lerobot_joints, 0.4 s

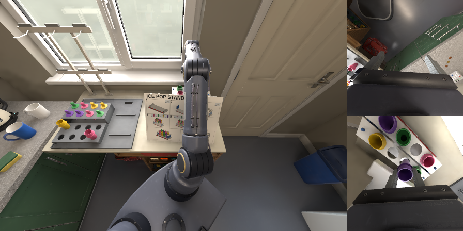R joints 30 39 -26 45 3 83 -48, 455 -623 179, 0 0 -100, 0 100 0, 37. L joints 28 1 2 81 -18 89 -28, 343 463 322, 0 0 -100, 0 100 0, 110. Torso joints 582. Base. Head -45 53. Camera 25 -53 688, 43 -43 -80, -70 -71 0
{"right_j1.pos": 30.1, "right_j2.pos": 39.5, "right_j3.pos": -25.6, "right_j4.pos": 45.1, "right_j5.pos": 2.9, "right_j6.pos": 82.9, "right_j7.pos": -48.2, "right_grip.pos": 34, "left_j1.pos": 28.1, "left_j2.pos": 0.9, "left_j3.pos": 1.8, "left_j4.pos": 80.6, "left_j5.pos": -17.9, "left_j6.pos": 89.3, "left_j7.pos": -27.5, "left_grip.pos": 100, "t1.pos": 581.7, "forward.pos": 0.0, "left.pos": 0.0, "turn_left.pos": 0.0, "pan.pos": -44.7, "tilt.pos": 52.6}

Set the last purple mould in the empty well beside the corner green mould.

{"right_j1.pos": 31.0, "right_j2.pos": 41.4, "right_j3.pos": -25.0, "right_j4.pos": 50.9, "right_j5.pos": 3.2, "right_j6.pos": 75.0, "right_j7.pos": -48.5, "right_grip.pos": 1, "left_j1.pos": 28.1, "left_j2.pos": 0.9, "left_j3.pos": 1.8, "left_j4.pos": 80.7, "left_j5.pos": -17.9, "left_j6.pos": 89.3, "left_j7.pos": -27.5, "left_grip.pos": 100, "t1.pos": 581.7, "forward.pos": -0.2, "left.pos": -0.2, "turn_left.pos": 0.0, "pan.pos": -44.6, "tilt.pos": 52.6}
